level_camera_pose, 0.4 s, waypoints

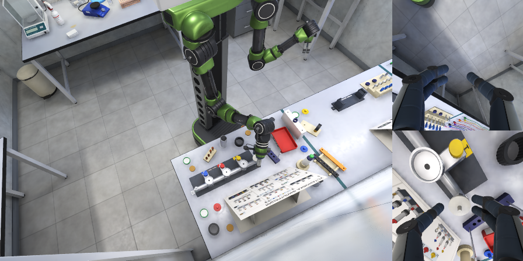R 217 1132 429, -2 100 -1, 11 1 99, 51, tips 0 -35 145, 12 34 146, -12 34 146. L 637 1065 1179, 19 98 5, 30 -11 95, 34, tips 0 26 145, 12 -25 146, -12 -25 146. Base. Camera 1218, -9 87 48, 99 10 0
R554783357498600499511501599051t500500500i500500500m500500500 L659766545519598505530489595034t500500500i500500500m500500500 B500500500

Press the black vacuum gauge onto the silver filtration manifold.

R559771360498600499506501600027t500510498i500492499m500492499 Li500499500
